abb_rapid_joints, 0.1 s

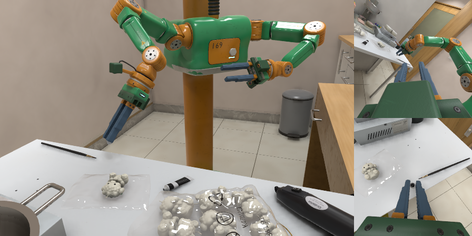R joints -36 125 4 102 68 -63 -58, 364 -481 762, 16 -64 -75, -98 -21 -3, 13. L joints 89 36 -121 116 -111 -32 -126, 312 -104 866, 6 -100 7, -65 2 76, 28. Torso joints 606. Camera 986 -540 1039, -87 34 -37, 38 92 -5
T_ROB_R: MoveAbsJ [-35.9,125.3,3.9,102.1,68.4,-62.6,-58.2], vmax, fine, tool0;
T_ROB_R: g_MoveTo 13.3;
T_ROB_L: MoveAbsJ [88.9,36.5,-121.0,116.1,-111.5,-32.0,-125.7], vmax, fine, tool0;
T_ROB_L: g_MoveTo 27.9;
Set_torso [606.2];

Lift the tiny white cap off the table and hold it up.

T_ROB_R: MoveAbsJ [-23.1,121.8,2.5,108.2,74.6,-63.4,-63.8], vmax, fine, tool0;
T_ROB_R: g_MoveTo 10.6;
T_ROB_L: MoveAbsJ [92.2,36.5,-122.3,114.8,-114.1,-33.0,-121.4], vmax, fine, tool0;
